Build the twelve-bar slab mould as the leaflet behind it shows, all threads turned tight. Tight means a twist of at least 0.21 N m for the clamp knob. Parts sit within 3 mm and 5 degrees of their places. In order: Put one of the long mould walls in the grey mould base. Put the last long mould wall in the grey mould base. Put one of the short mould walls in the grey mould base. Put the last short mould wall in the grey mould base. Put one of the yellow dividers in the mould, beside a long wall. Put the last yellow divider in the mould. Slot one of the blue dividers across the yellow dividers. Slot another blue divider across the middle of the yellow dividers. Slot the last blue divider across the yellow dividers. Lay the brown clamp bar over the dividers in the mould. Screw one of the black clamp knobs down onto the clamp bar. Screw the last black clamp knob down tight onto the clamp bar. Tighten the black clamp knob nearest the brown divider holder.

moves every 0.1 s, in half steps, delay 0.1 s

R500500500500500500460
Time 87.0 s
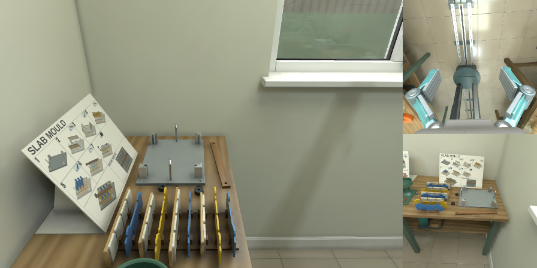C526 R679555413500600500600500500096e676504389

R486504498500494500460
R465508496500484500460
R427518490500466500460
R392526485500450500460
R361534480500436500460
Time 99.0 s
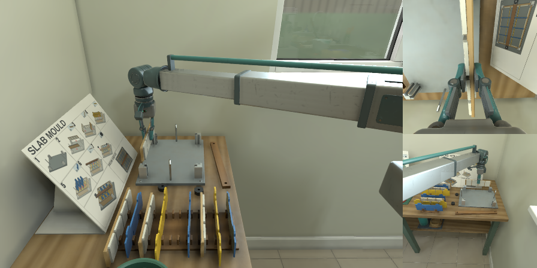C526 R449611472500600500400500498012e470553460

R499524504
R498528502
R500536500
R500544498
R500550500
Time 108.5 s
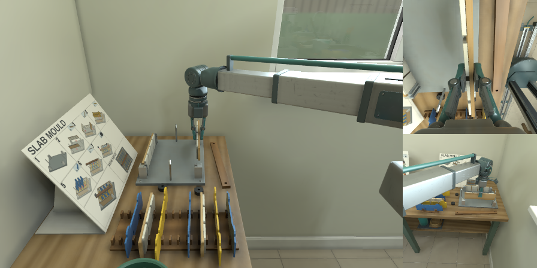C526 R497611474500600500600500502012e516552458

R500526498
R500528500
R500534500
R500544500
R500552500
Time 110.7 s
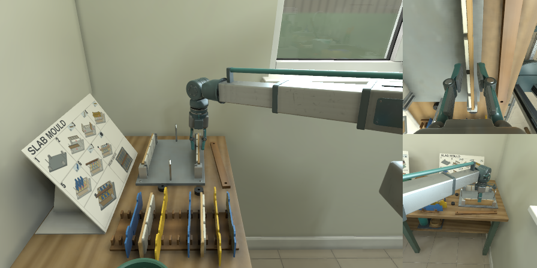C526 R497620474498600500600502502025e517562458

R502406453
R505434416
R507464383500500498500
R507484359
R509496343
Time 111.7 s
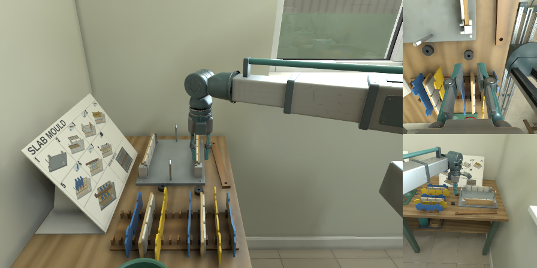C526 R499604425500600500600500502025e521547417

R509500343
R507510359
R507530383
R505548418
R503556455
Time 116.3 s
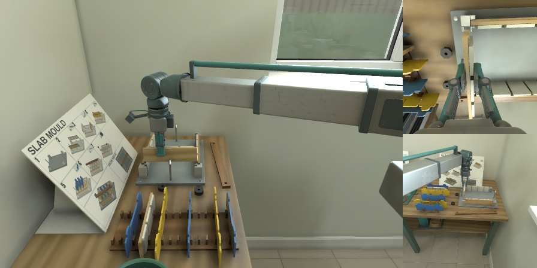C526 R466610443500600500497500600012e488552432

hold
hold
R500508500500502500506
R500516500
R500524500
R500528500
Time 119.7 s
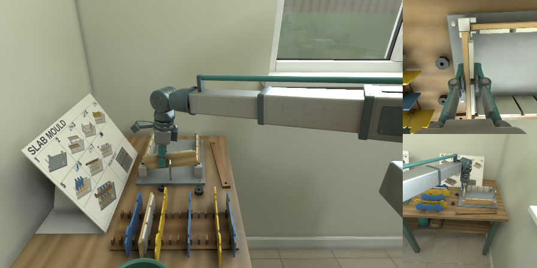C526 R466620443489599500498500600012e494562432

R500480500500500510500
R500480500500500510500
R500480500500500510500
R500482500500500510500
R500486500499500508500
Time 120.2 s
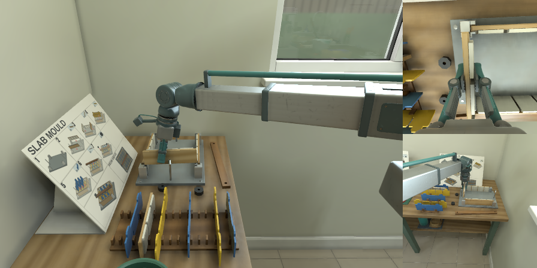C526 R466616443481598499498500600012e498558432

R500492500
hold
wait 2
R500506500500500502500
R500512500
R500518500
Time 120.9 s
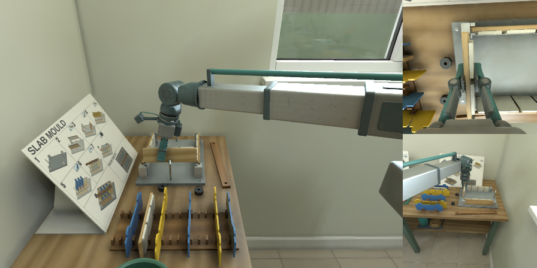C526 R466615443478598499498500600012e500557432

R500520500
R500520500
R500520500502500500506
R500526500
R500536500
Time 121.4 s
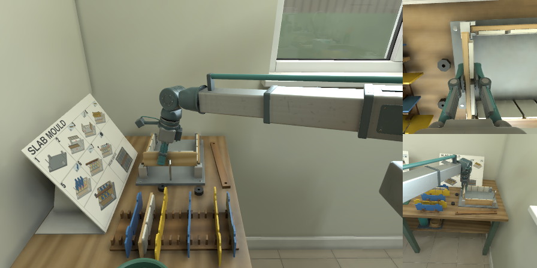C526 R466619443477597499498500600012e501561432

R500548500
R500554500
R500546500
R500532500
R500518500
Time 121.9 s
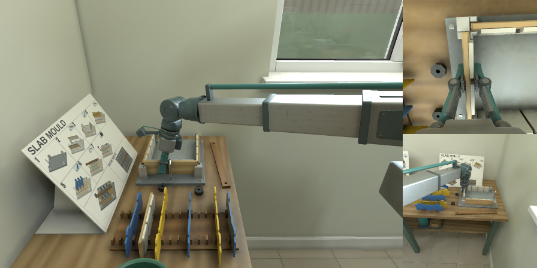C526 R466627443477597500498500600013e501569431

hold
hold
R500502500500500500512
hold
hold
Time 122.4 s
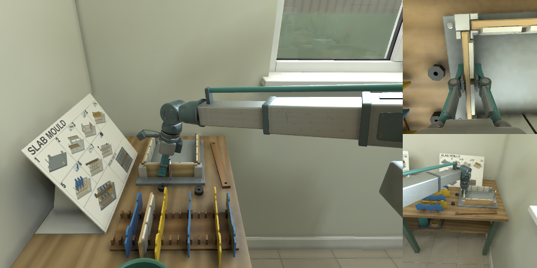C526 R466630443477597500498500600013e500571431

hold
R500496498
R502480498499500496500
R502456500500500490500
R502424500501500480500
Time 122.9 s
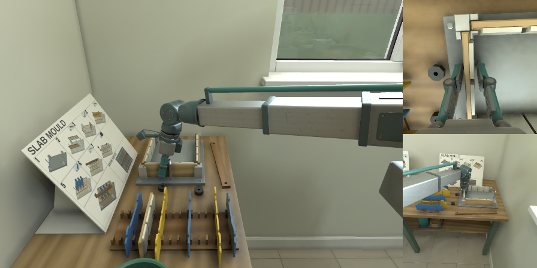C526 R466630443478598500498500600025e500570431

R502400500500500474500
R500388488499508472500
R502394473497522472500
R499422445497546480500
R497452417498572486500
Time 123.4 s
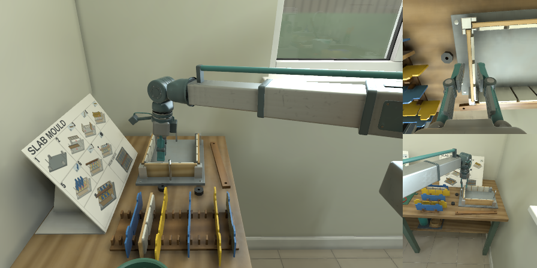C526 R466611441494600500502500600025e492552430

R496478387499596494500
R495492367499614496500
R495498355500624500500
R494500353500628500500
R493500359500622500500
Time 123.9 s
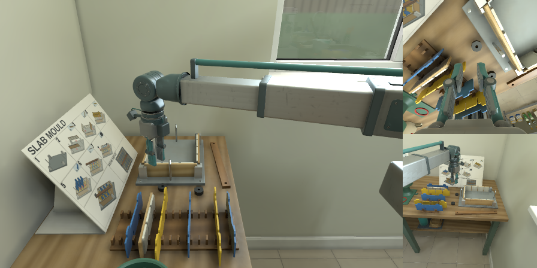C526 R466604419500600500563500577025e489547410

R495504371498612500500
R495522393498594500500
R497542417498574500500
R498554448500546500500
R498552474500524500500
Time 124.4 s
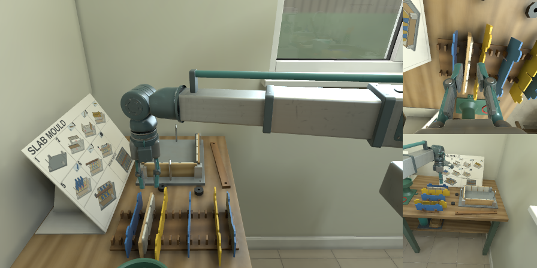C526 R465607394500600500599500513025e489549388

R499536492
R500520500
R500506500
hold
hold
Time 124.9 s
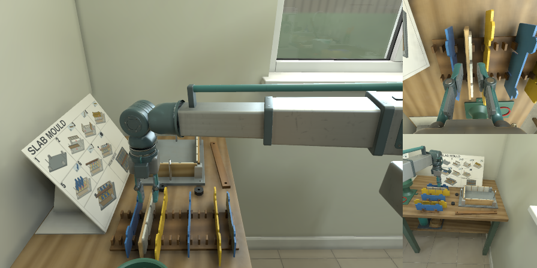C526 R464614390500600500600500502025e489555385

R500516500
R498534500
R498554500
R498560500
R498554500
R500542500500500500475
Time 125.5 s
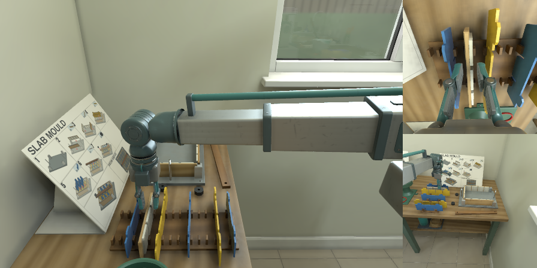C526 R464622390500600500600500502025e488562385

R500526500
hold
hold
hold
hold
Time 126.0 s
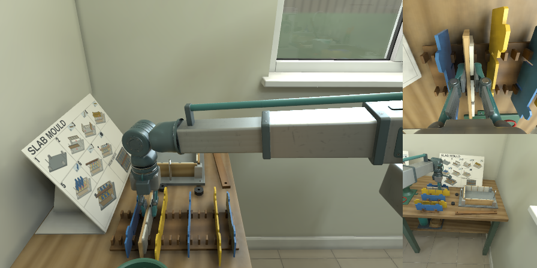C526 R464627390500600500600500502013e488567385

R500498500
R500480500
R500456500
R500420500
R500394500
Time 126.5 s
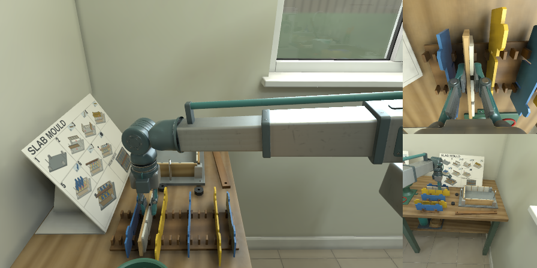C526 R464625390500600500600500502012e488564385

R501380506500502500500
R502382514500506500500
R507404541500518500500
R510434573500530500500
R516464609500542500500
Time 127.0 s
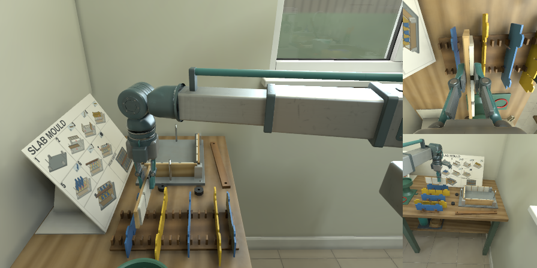C526 R464602393500600500600500499012e489545387

R518484633500552500500
R522496646500558500500
R521500653500562500500
R523502654500562500500
R523500654500562500500
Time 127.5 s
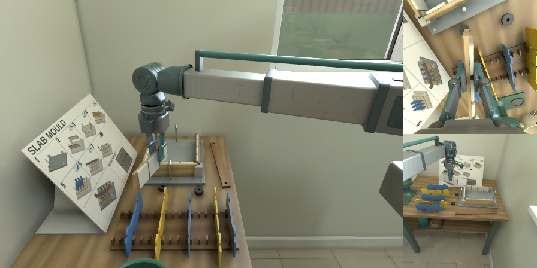C526 R468598416500600500595500468012e491541410

R523500654500562500500
R524500656500562500500
R524500656502562500500
R524500656502562500500
R524500656502562500500
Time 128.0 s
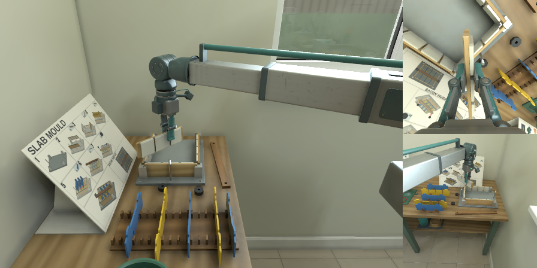C526 R473598451500600499568499426012e494541439

R522500657500562500500
R522500657500562500500
R523500652500562500500
R521504640502556500500
R518512623502550500500
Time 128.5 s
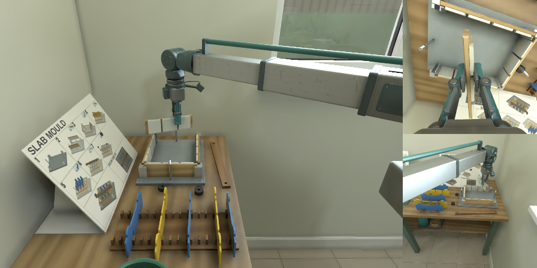C526 R476598481500600499533499406012e497541469

R513536593502536500500
R510560561500524500500
R505568532500512500500
R502560514500506500500
R501538504
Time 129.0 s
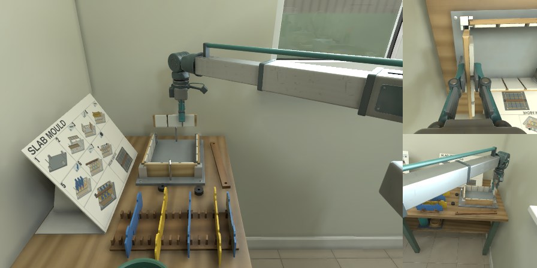C526 R480606503500600499503499400012e498548486

hold
hold
hold
R500506498
R500514498
R500518498498500502500
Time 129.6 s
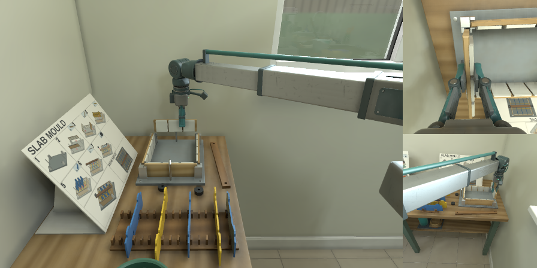C526 R480611503500600500502500400012e498553487

R500518500498500502506
R500518500
R500520500500500500500
R500528500
R500538500
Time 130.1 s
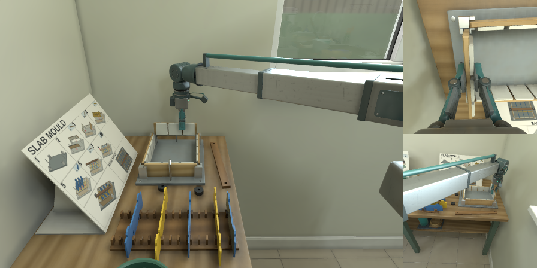C526 R480615503499600499502499400012e499556487

R500548500
R500550500
R500544500
R500532500
hold
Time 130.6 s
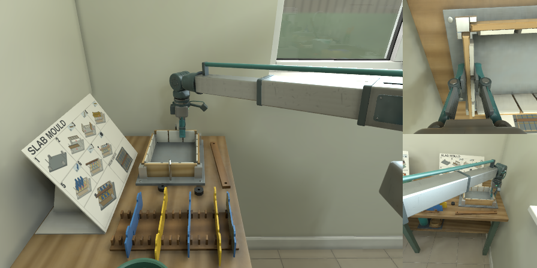C526 R480624503500600499502499400013e498565487

hold
hold
R500502500500500500512
hold
hold
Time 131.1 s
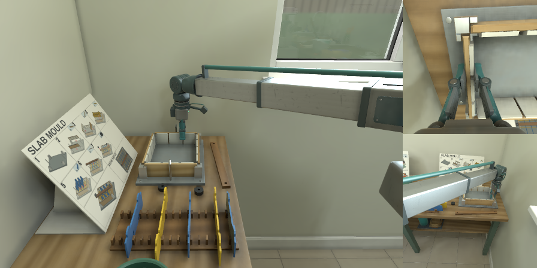C526 R480626503500600499502499400014e498566487

hold
R500496500
R500478500
R500454500
R502420498
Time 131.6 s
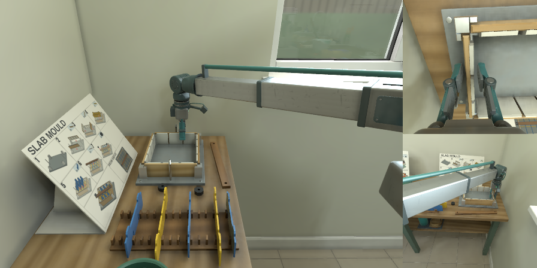C526 R480625503500600499502499400025e498566487

R503398493502498500500
R509400470502488500500
R517418441502476500494
R525450403500464500500
R530474375500454500500
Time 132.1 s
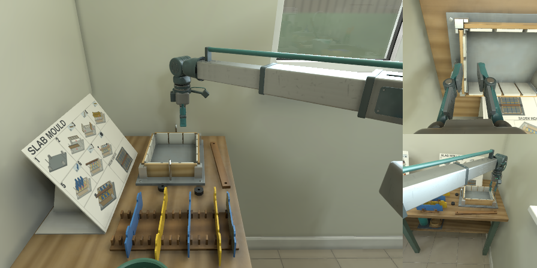C526 R481608499500600500507500400025e500550483

R537492354500446498500
R540498346500442498500
R543500339500438500500
R543500339498438500500
R542500337498438500500
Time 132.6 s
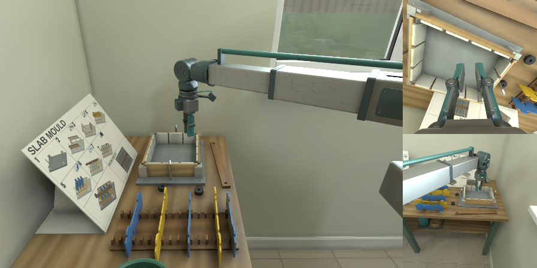C526 R489604467500600500548500412019e508547455

R542500337498440500500
R542500337500440500500
R542500337500438500500
R542500337500438500500
R542500337498438498500
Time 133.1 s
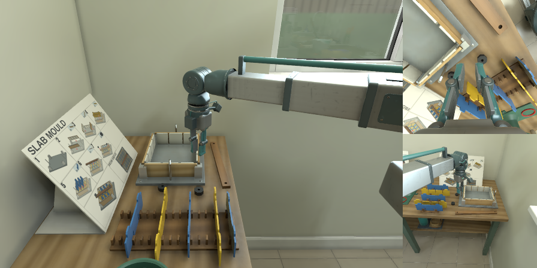C526 R498604433500600501581501441019e519547424

R542500337498438498500
R541500339498440498500
R540500346498442500500
R537502356498446500500
R533520379498454500500
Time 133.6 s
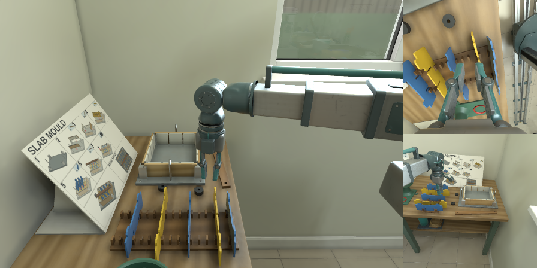C526 R507605399500600500598500481019e529547394

R525540405500464500500
R515554441500478500500
R507554470
R503538491498496500500
hold
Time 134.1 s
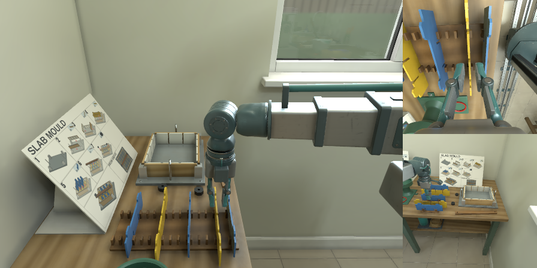C526 R511613384500600500600500502019e535553378

hold
hold
hold
R498516500
R498534500
R498554498
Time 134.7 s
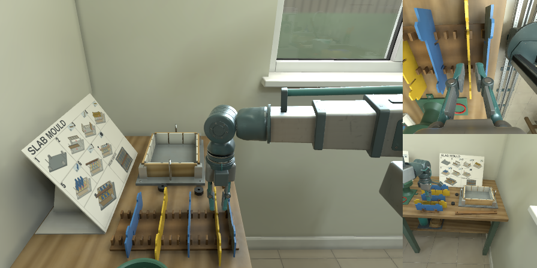C526 R511615384500600500600500502019e535555378

R498560498502502500500
R498554498
R498542500500502500481
R500526500500500500500
hold
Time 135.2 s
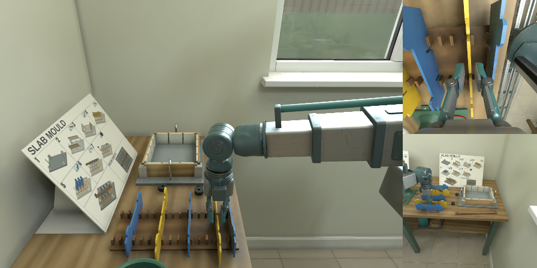C526 R511626384500600500600500501019e534564378

hold
hold
hold
R500496500
R500478500
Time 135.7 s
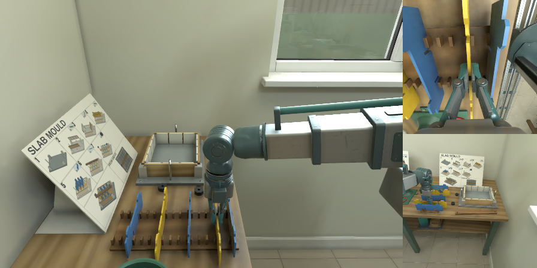C526 R511627384500600500600500502003e534565378

R500454500
R500418500
R498392502
R497378507
R495382517
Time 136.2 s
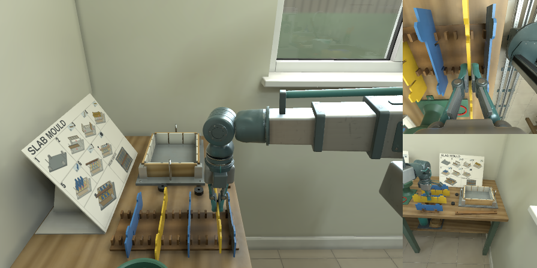C526 R511613384500600500600500502003e535556378

R485408545
R476438577
R463468611
R455486633
R451498646
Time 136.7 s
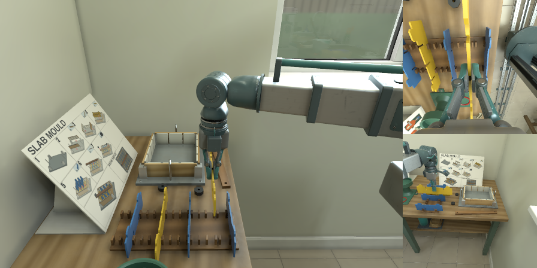C526 R506598397500600500600500502003e531541387

R450502650
R450502652
R450500654
R450500654
R450500654
